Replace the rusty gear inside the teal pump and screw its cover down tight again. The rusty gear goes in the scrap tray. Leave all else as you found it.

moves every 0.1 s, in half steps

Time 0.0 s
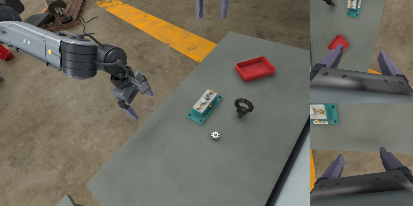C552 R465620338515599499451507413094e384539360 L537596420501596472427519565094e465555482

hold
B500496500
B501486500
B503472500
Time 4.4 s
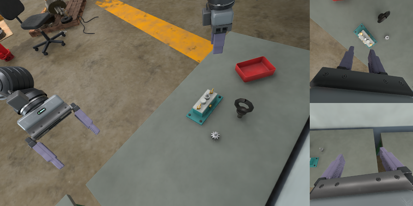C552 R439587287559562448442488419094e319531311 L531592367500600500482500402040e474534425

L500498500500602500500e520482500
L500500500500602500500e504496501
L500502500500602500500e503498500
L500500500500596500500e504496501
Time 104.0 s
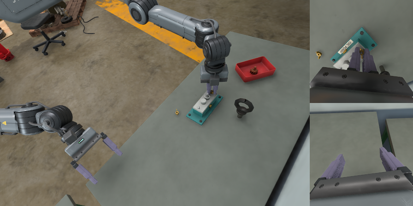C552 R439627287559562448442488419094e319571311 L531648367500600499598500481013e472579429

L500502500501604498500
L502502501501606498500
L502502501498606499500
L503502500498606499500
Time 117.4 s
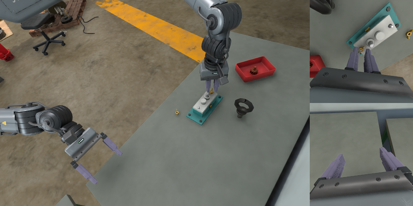C552 R439627287559562448442488419094e319571311 L531644367500600500400500495019e496546425

L500500500500394500500
L500500500500394500500
L500502500500394500500
L500500500500394500500
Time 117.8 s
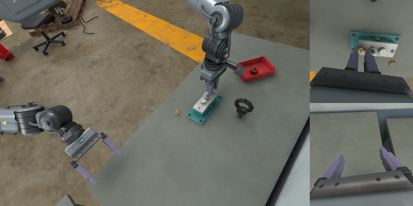C552 R439627287559562448442488419094e319571311 L531644367500600500435500424019e495549425

L500500500500394500500
L500500500500394500500
L500500500500394500500
L500500500500394500500
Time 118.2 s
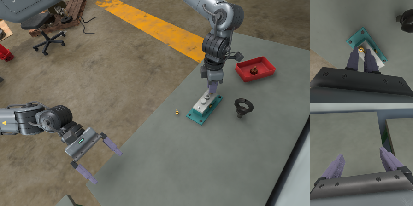C552 R439627287559562448442488419094e319571311 L531644367500600500510500400019e494551426

L500500500500394500500
L500500500500394500500
L500500500500394500500
L500500500500394500500
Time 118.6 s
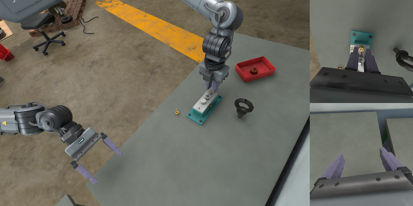C552 R439627287559562448442488419094e319571311 L531644367500600500578500438019e493554426

L498502499500394500500
L498500499500394500500
L500500500500394500500
L502500501500394500500
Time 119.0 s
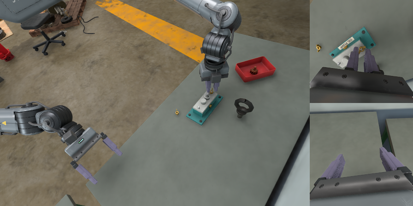C552 R439627287559562448442488419094e319571311 L531644367500600500599500514019e491557427

L500500500500394500500
L500500500500394500500
L500500500500394500500
L500500500500394500500
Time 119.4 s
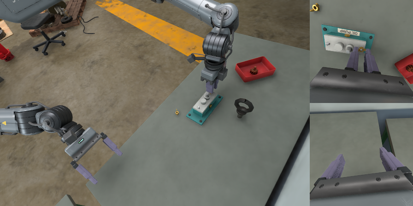C552 R439627287559562448442488419094e319571311 L531644367500600500559500581019e489560428

L500500500500394500500
L500500500500394500500
L500500500500394500500
L500500500500394500500e475530504
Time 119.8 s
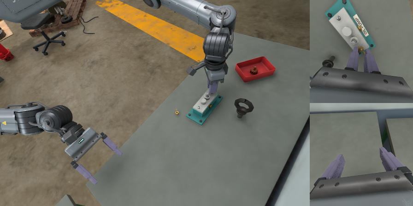C552 R439627287559562448442488419094e319571311 L531644367500600500482500598019e486565428

L500500500500394500500
L498502499500394500500
L501500498501400498500e463536502
L500500500501438498500
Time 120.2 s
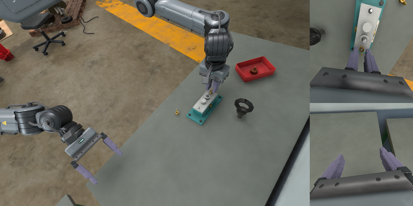C552 R439627287559562448442488419094e319571311 L531644367499600500420499559019e479572429

hold
L502500501
hold
L500504500
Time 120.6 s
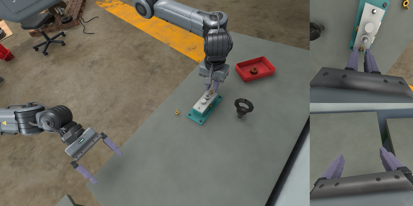C552 R439627287559562448442488419094e319571311 L531644367500600500418500557019e478573429

L500518500
L500528500500508500500
L500522500498544499500
L501508498498584499481
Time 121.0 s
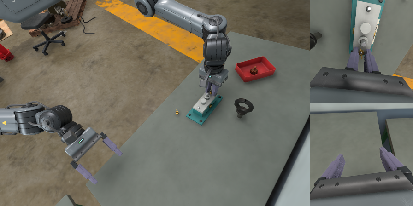C552 R439627287559562448442488419094e319571311 L531649367500600500433500574019e479572429

L503500500500602500500
L501498498500604500500
L500498500500604500500
L500498500500604500500
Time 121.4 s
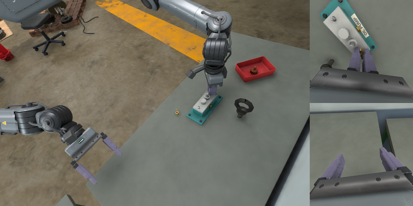C552 R439627287559562448442488419094e319571311 L531649367501600500506500600012e485567429

L500498500502604501500
L500498500502604501500
L500498500500606500500
L500498500500606500500
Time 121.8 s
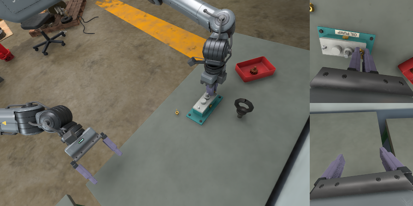C552 R439627287559562448442488419094e319571311 L531649367500600500569500573012e488562428

L500498500500604500500
L500498500500604500500
L500498500500604500500
L500498500500604500500
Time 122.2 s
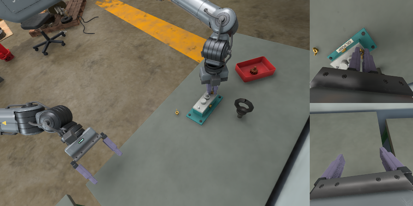C552 R439627287559562448442488419094e319571311 L531649367500600500600500492012e490558426

L500498500500606500500
L500498500501606498500
L500498500501604498500
L500498500500606500500
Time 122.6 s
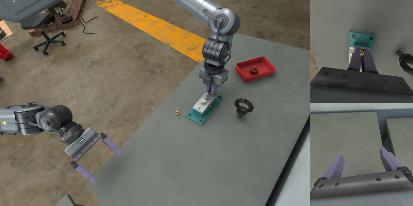C552 R439627287559562448442488419094e319571311 L531649367500600500572500431012e491555424

L500498500500608500500
L500498500500604500500
L500498500500580500500
L500498500500554500500
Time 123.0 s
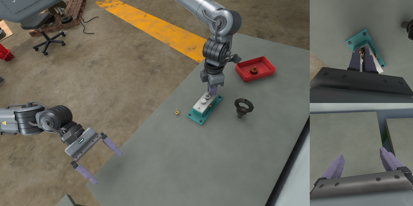C552 R439627287559562448442488419094e319571311 L531649367500600500508500400012e492552423

L500500500500544500500
L500500500500542500500
L500500500500542500500
L500500500498544499500
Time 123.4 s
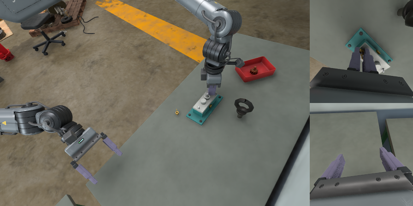C552 R439627287559562448442488419094e319571311 L531649367500600500482500402013e492551422

L500500500498544499500
L500500500500490500500
hold
hold
